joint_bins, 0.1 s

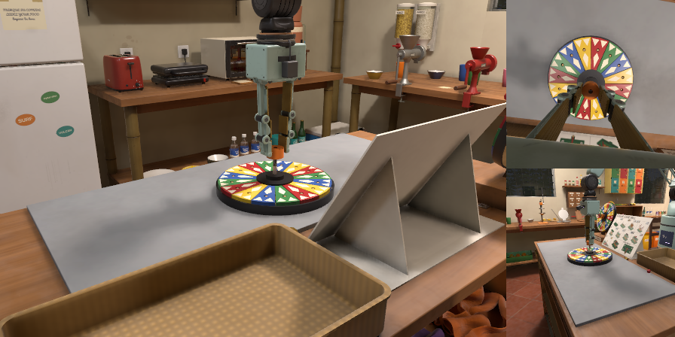R joints 2 45 107 0 28 -2, 782 -33 135, 0 0 -100, 0 -100 0, 42. Torso joints 249. Base. Camera 6 592 431, 76 -55 -34, -59 -81 -1

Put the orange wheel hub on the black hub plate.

128 129 128 128 126 128 43 128 128 128 128
